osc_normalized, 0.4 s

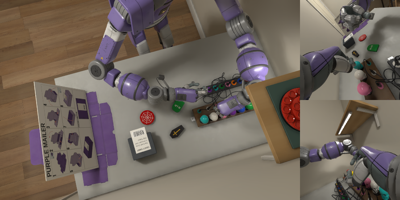R 443 -86 218, 6 92 -39, 82 18 54, 11, tips 18 29 106, 18 65 108, 6 44 74, -10 40 66. L 583 -75 146, 11 -11 -99, 22 97 -9, 0, tips 35 -66 102, 21 -42 63, 6 -40 64, -10 -37 59. Base. Camera 534 -462 1181, -18 15 -97, 60 80 1

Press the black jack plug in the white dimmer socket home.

[0.000, 0.000, 0.000, 0.000, 0.000, 0.000, 0.77, 0.000, 0.000, 0.000, 0.000, 0.000, 0.000, 0.000, 0.000, 0.000, 0.000, 0.000, 0.000, -0.279, 0.124, -0.133, 0.016, 0.068, 0.078, 1.00, 0.000, 0.000, 0.000, 0.000, 0.000, 0.000, 0.000, 0.000, 0.000, 0.000, 0.000, 0.000, 0.000, 0.000, 0.000]
